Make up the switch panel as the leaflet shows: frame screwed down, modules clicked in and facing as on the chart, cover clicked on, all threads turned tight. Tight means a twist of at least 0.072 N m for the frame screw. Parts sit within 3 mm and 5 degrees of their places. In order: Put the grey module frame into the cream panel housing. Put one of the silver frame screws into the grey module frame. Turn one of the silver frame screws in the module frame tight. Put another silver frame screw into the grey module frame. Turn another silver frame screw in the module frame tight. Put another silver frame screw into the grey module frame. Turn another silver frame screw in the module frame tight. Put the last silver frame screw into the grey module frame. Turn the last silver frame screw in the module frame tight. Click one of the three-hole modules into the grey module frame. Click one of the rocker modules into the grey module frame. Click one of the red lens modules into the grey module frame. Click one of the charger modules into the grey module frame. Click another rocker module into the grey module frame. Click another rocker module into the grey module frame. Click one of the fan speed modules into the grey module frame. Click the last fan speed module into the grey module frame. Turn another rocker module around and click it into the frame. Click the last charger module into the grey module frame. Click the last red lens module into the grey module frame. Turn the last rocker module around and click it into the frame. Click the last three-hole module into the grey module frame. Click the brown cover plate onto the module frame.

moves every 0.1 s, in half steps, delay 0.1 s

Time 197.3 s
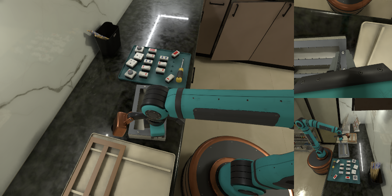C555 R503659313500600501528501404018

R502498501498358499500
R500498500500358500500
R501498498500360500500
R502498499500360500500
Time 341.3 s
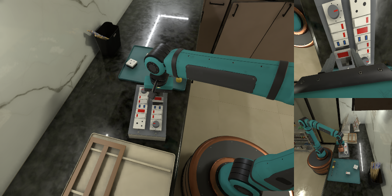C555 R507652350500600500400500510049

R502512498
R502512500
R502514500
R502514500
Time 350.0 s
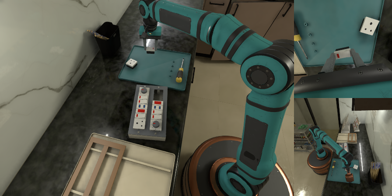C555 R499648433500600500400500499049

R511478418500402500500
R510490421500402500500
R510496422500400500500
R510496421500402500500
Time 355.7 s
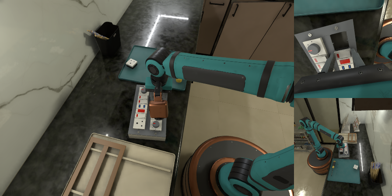C555 R507660356500600500599500490049

hold
hold
R502498498500500500513
hold
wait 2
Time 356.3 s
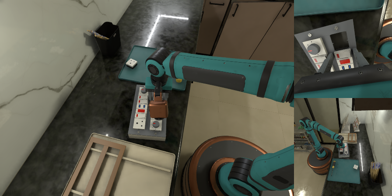C555 R507660356500600500599500490062

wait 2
R502470500
R499442506500504500500
R485422530498514500500
R470426557496530500500
R456448584494554501500
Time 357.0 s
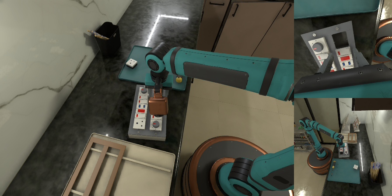C555 R506652358500600500599500486062

R449470598492576503500
R446486599491590504500
R446494598490596508500
R447496597491596509500
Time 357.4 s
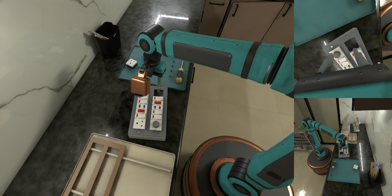C555 R498647374497600495585500448062

R448498597492598510500
R448498597494598511500
R448498597495598512500
R446498598497598512500
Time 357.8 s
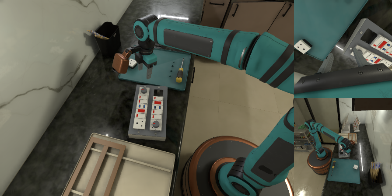C555 R489647389489599494545499411062

R447496599501598513500
R446496601502598513500
R447498601504596513500
R447502603506592512500
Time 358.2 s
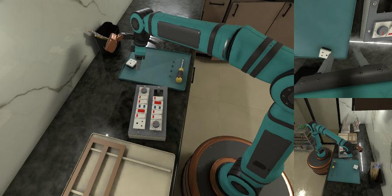C555 R480647406481598501491499400062

R448508603505582511500
R454520592506562509500
R462530575505542507500
R476538547
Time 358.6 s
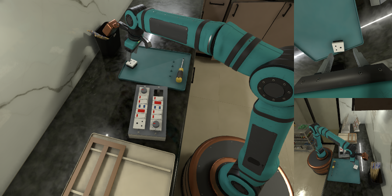C555 R472649422479597512450499414062

R489538525
R498526508503502501500
hold
hold
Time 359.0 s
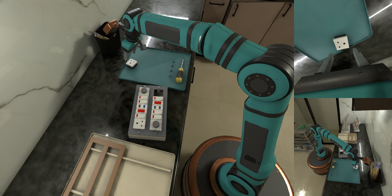C555 R469655427479597514444500417062

hold
hold
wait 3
R502512499
R502528499
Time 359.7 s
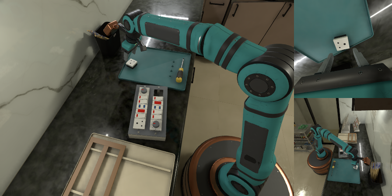C555 R469655427479597515444500417062

R502542499
R501546497
R501542497
R501532497
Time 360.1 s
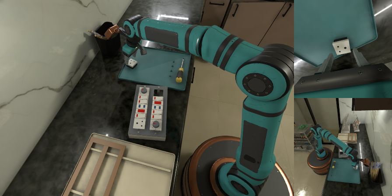C555 R469663427479597515444500417062

R502520499
hold
hold
R502496499500500500460
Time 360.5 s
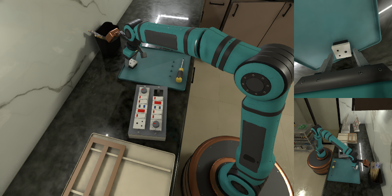C555 R469666427479597515444500417062

R501496497500500500460
R501496497500500500460
R501496497500500500490
R502496499500500500490
R502496499500500500490
